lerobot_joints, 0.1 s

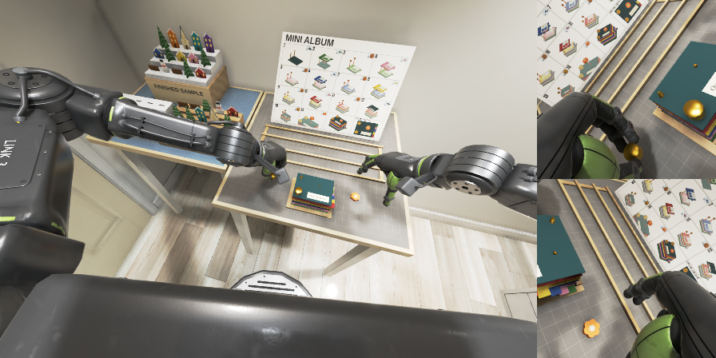R joints 69 80 -80 132 59 -53 37, 395 -256 95, -1 0 -100, 92 40 -1, 92, tips 15 -7 125, 24 101 126, 7 100 125, -10 40 66, -21 39 59. L joints 93 32 -109 121 46 -57 72, 420 20 76, 1 0 -100, -83 56 0, 14, tips 15 -32 124, 24 -61 125, 6 -60 124, -10 -41 57, -21 -40 52. Torso joints 391. Base. Head 5 57. Camera 93 4 547, 55 5 -84, 9 -100 0
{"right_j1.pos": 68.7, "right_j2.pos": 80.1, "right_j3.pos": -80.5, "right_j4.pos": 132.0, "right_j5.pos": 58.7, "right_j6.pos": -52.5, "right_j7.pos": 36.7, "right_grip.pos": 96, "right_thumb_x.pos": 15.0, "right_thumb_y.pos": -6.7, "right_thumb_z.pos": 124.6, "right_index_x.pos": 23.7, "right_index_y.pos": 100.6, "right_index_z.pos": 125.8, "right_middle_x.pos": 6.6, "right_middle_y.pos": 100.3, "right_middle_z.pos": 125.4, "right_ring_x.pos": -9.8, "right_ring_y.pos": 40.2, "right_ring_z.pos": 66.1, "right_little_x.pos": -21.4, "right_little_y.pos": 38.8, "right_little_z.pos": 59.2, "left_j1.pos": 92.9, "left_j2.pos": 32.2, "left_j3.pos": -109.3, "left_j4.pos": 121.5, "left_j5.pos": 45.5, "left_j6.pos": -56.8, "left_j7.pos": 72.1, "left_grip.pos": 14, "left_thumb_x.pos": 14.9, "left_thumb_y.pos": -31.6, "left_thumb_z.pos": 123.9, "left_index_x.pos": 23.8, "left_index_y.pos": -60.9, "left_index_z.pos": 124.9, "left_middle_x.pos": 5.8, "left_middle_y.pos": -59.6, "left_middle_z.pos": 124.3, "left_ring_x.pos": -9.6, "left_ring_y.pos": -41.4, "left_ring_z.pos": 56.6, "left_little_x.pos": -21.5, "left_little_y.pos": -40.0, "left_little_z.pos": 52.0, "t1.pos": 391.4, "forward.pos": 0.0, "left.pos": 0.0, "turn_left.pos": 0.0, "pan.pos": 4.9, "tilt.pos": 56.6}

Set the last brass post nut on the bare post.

{"right_j1.pos": 68.6, "right_j2.pos": 80.1, "right_j3.pos": -80.6, "right_j4.pos": 131.9, "right_j5.pos": 58.4, "right_j6.pos": -52.3, "right_j7.pos": 36.8, "right_grip.pos": 96, "right_thumb_x.pos": 15.1, "right_thumb_y.pos": -6.8, "right_thumb_z.pos": 124.9, "right_index_x.pos": 23.6, "right_index_y.pos": 100.0, "right_index_z.pos": 125.9, "right_middle_x.pos": 6.8, "right_middle_y.pos": 100.1, "right_middle_z.pos": 125.4, "right_ring_x.pos": -9.8, "right_ring_y.pos": 39.9, "right_ring_z.pos": 65.9, "right_little_x.pos": -20.9, "right_little_y.pos": 38.8, "right_little_z.pos": 58.6, "left_j1.pos": 94.0, "left_j2.pos": 25.0, "left_j3.pos": -106.9, "left_j4.pos": 115.6, "left_j5.pos": 50.7, "left_j6.pos": -55.4, "left_j7.pos": 68.4, "left_grip.pos": 0, "left_thumb_x.pos": 15.9, "left_thumb_y.pos": -40.6, "left_thumb_z.pos": 121.6, "left_index_x.pos": 22.8, "left_index_y.pos": -55.6, "left_index_z.pos": 123.3, "left_middle_x.pos": 6.5, "left_middle_y.pos": -56.4, "left_middle_z.pos": 123.3, "left_ring_x.pos": -10.6, "left_ring_y.pos": -43.4, "left_ring_z.pos": 55.6, "left_little_x.pos": -21.5, "left_little_y.pos": -41.0, "left_little_z.pos": 50.9, "t1.pos": 392.4, "forward.pos": 0.0, "left.pos": 0.0, "turn_left.pos": 0.0, "pan.pos": 4.9, "tilt.pos": 56.6}
